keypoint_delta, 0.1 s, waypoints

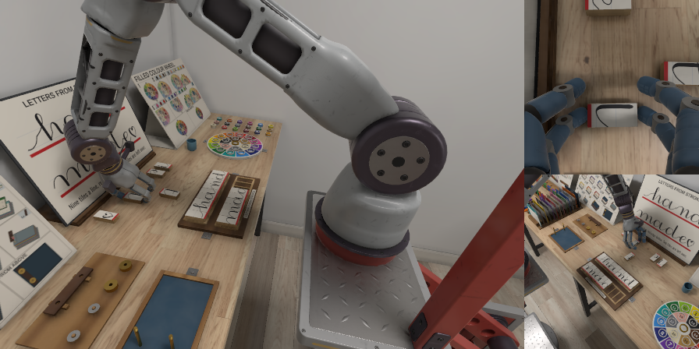R -325 497 632, 7 88 48, 99 0 -15, 53, tips 18 -34 147, 18 35 147, -18 36 146, -18 -35 146. Base. Camera 521, 5 54 84, 100 -9 0

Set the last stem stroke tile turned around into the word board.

R500496500504500499496500501i500500501m500499500r500500501 B500501500
